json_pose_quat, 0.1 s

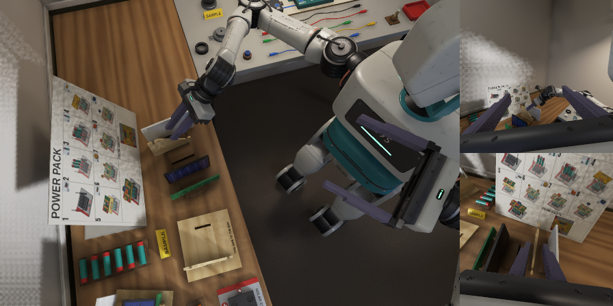R 534 -403 130, 64 -12 -76, -18 -98 0, 30. L 339 -9 437, 37 -93 -2, -90 -37 23, 128. Base. Camera 631 16 895, -24 -31 -92, -80 59 1
{"right": {"position": [0.534, -0.403, 0.130], "rotation": [0.033, 0.933, -0.086, 0.348], "gripper": 0.030}, "left": {"position": [0.339, -0.009, 0.437], "rotation": [0.455, 0.635, -0.329, 0.530], "gripper": 0.128}, "base": [0.000, 0.000, 0.000]}

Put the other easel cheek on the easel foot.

{"right": {"position": [0.544, -0.404, 0.093], "rotation": [0.032, 0.935, -0.086, 0.343]}}
